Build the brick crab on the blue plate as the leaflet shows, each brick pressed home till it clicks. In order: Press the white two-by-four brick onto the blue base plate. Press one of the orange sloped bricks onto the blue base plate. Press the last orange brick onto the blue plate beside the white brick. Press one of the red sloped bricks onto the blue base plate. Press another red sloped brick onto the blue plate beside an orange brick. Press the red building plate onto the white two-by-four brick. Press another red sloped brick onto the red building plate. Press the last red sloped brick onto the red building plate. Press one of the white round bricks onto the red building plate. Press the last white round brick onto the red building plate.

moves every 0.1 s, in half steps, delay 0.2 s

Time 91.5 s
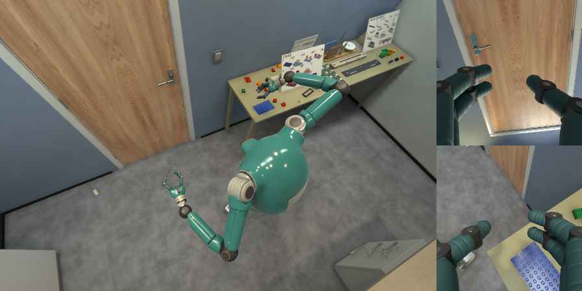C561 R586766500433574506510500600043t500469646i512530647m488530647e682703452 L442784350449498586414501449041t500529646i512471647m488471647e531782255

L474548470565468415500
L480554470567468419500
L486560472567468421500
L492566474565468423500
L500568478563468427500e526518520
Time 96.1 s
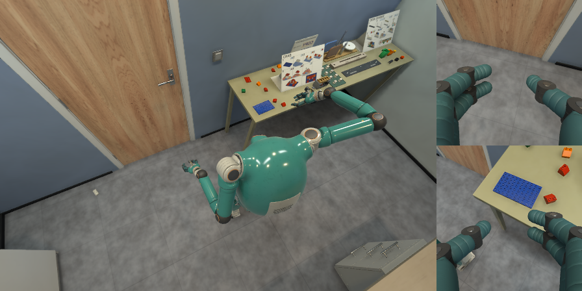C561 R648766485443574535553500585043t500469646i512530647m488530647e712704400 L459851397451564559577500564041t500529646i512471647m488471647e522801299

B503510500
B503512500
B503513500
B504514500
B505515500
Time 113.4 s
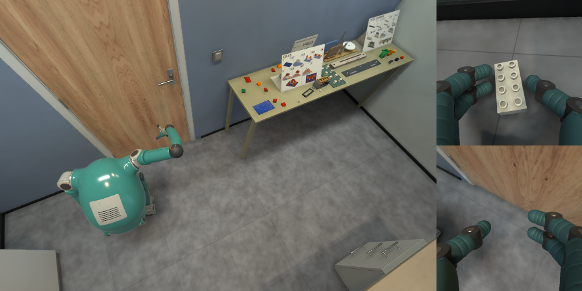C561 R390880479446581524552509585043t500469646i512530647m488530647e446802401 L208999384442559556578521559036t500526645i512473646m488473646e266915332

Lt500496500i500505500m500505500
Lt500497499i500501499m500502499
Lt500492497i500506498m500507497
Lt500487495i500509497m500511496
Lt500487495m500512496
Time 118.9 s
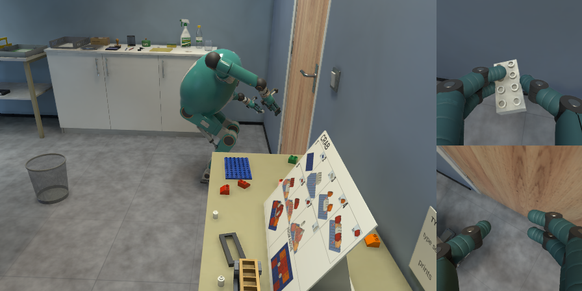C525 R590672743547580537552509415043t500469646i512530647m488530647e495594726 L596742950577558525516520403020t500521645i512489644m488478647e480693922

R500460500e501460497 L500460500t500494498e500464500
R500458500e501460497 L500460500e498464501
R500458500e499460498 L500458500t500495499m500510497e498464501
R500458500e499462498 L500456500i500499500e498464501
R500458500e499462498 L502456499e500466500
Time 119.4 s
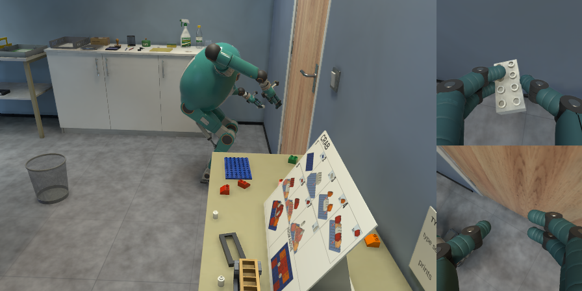C525 R590661743547580537552509415043t500469646i512530647m488530647e495583726 L596731950577558525517520403021t500521646i512488645m488478647e480683922

R500460500e499462498 L502460499e500466500
R500458500e499462498 L500458500i500499500m500509497e498464501
R502458499e501462497 L500458500t500495498e498464501
R502456499e499460498 L502456499e500464500
R500456500e499460498 L502456499e500464500
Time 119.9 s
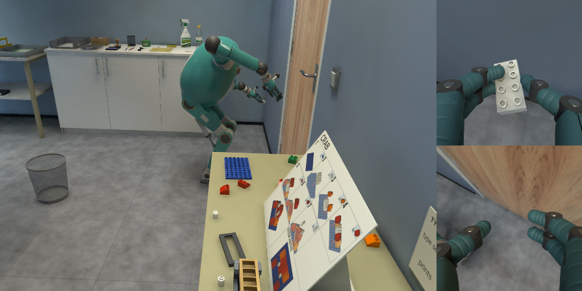C525 R590649743547580537552509415043t500469646i512530647m488530647e495573725 L597719950577558525517520403022t500521646i512486645m488479647e479673922

R500456500e499460498 L500456500t500494498m500510497e498462501
R500458500e499460498 L500458500t500492498i500501500e498462501
R500458500e499460498 L500458500i500502499m500511496e500462500
R500454500e497458499 L502454499t500491497m500512496e500462500
R500456500e498458496 L502456499e499462498
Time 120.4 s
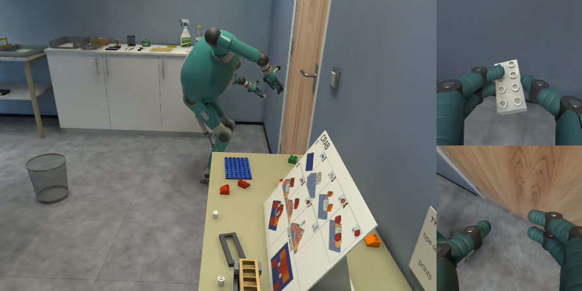C525 R590637743547580537552509415043t500469646i512530647m488530647e494562725 L597708950577558525516520403021t500521646i512487645m488479647e479663922

R500456500e498458496 L503456501m500511497e499462498
R500458500e498458496 L501458502e499462498
R500458500e498460496 L500458500502500499500e499462498
R500458500e497462495 L500460500e499462498
R500458500e497462495 L500458500e499462498
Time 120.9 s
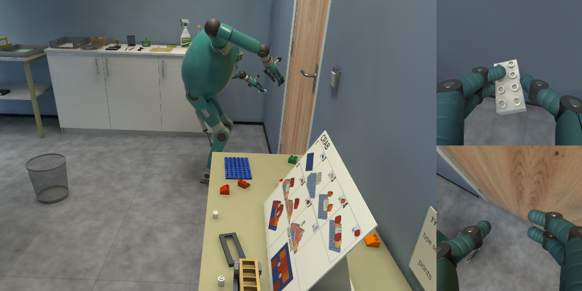C525 R590625743547580537552509415043t500469646i512530647m488530647e494551724 L597696950577558526517521404020t500521645i512488644m488478647e479653922

R500462500e497464495 L499460498e499464498
R498468501e498470492 L499468498e499466498
R500476500e500476491 L498476501e499468498
R500484500e501484493 L496482502499500503500e500478500
R500494500499500503500e503492496 L496490500e498488501
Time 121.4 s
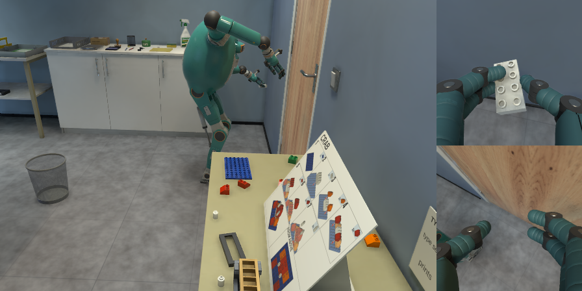C525 R590616743547580537552509415043t500469646i512530647m488530647e493542722 L597686950578557526517521404020t500521645i512488644m488478647e479643921

L496498500e498496501
R500496500 L498496501500500500500e498498501
L500498500
R500496500 Lt500493498m500512496
hold
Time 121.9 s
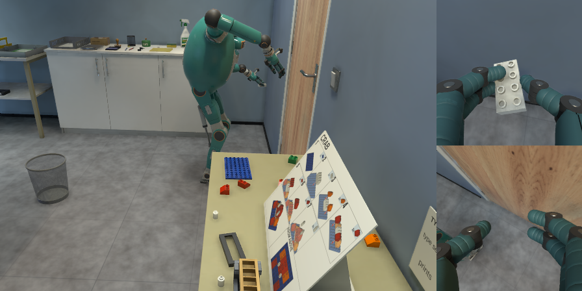C525 R590616743546581537552509415043t500469646i512530647m488530647e494541721 L595686950576559526516521404020t500521645i512488644m488478647e479642921

hold
hold
B500499500
B500497500
B499496500
B499495500
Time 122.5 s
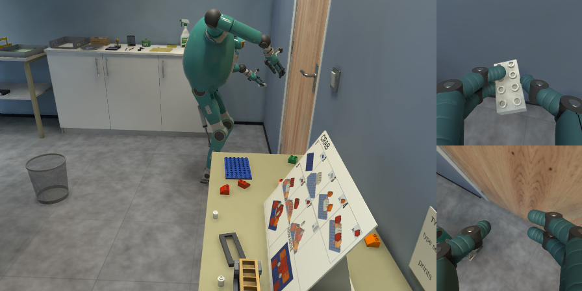C525 R590616743546581537552509415043t500469646i512530647m488530647e494541721 L596686950577559526516521404021t500521646i512488644m488479647e479642921

B499494500
B499493500
B499492500
B498490500
B498489500
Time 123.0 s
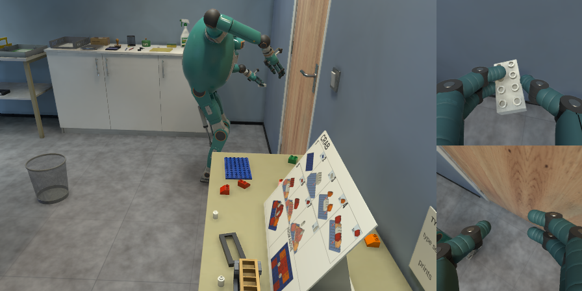C525 R589616739546581537552509415043t500469646i512530647m488530647e493541718 L595686946577559526516521404021t500521646i512488644m488479647e478642918

B498488500
B498487500
B498486500
B498485500
L500498500 B497483500
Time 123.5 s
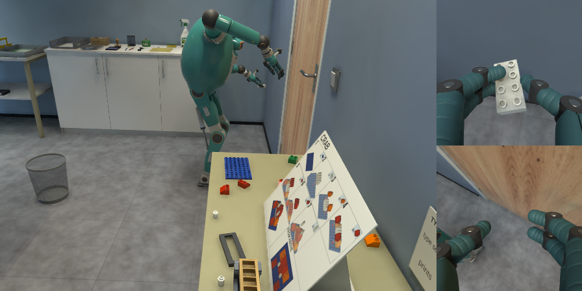C525 R587615733546581537552509415043t500469646i512530647m488530647e491541711 L592686940577559526516521404021t500521646i512488644m488479647e476642911

B497482500
B497481500
B497480500
B496479500
B496478500
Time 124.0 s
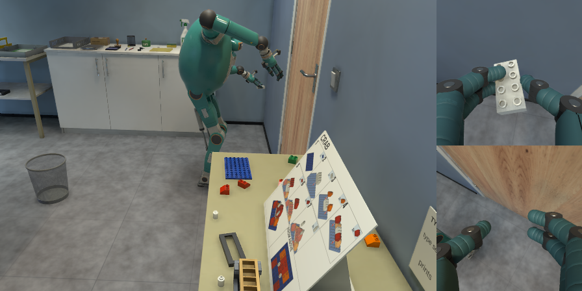C525 R584615723546581537552509415043t500469646i512530647m488530647e488541701 L589686931577559526516521404021t500521646i512488644m488479647e472642902

B496477500
B496476500
B496475500
B496474500
B496473500
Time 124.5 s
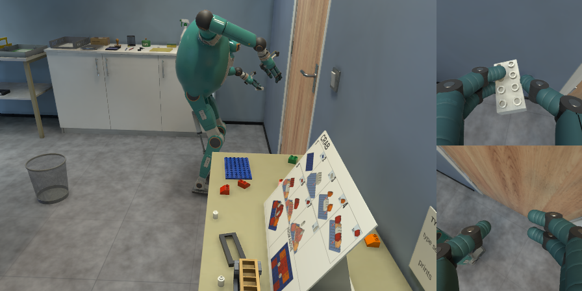C525 R580615712546581537552509415043t500469646i512530647m488530647e484541692 L586686920577559526516521404021t500521646i512488644m488479647e469642892

B496472500
B495472500
B495471500
B495469500
B495468500
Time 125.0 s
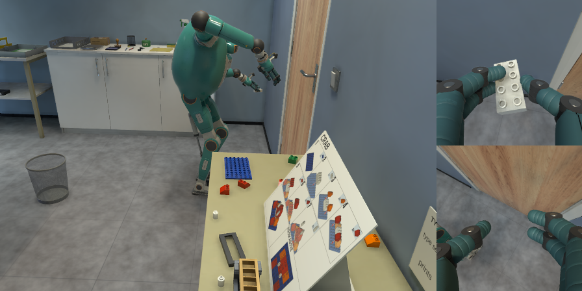C525 R575615696546581537552509415043t500469646i512530647m488530647e479541675 L580686904577559526516521404021t500521646i512488644m488479647e464642875

B495468500
B495467500
B494467500
B494466500
B494465500
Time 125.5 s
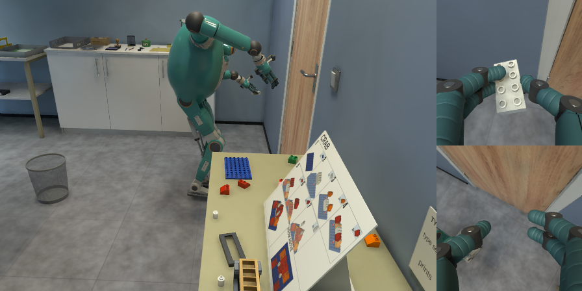C525 R569615679546581537552509415043t500469646i512530647m488530647e473541658 L575686887577559526516521404021t500521646i512488644m488479647e458642858

B494464500
B494464500
B494463500
B494462500
B494462500
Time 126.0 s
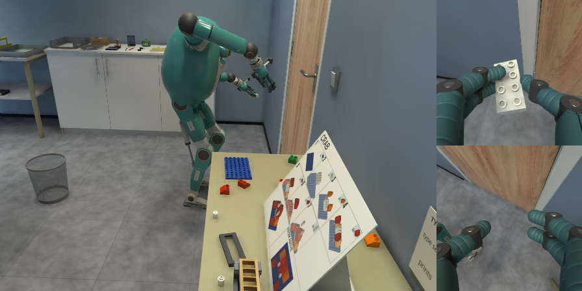C525 R563615661546581537552509415043t500469646i512530647m488530647e467541639 L569686868577559526517521404021t500521646i512488644m488479647e452642839

B494462500
B494461500
B494461500
B494460500
B493460500
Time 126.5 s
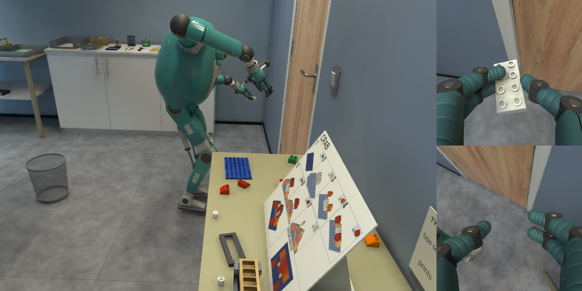C525 R557615640546581537552509415043t500469646i512530647m488530647e460541619 L562685848577559526517521404021t500521646i512488644m488479647e445642819

B493460500
B493459500
B493459500
B494459500
B494459500
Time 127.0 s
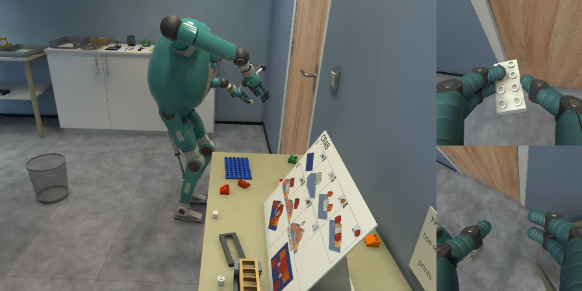C525 R550615619546581537552509415043t500469646i512530647m488530647e453541597 L555685826577559526517521404021t500521646i512488644m488479647e438642797

B493458500
B493458500
B493458500
B493459500
B493459501
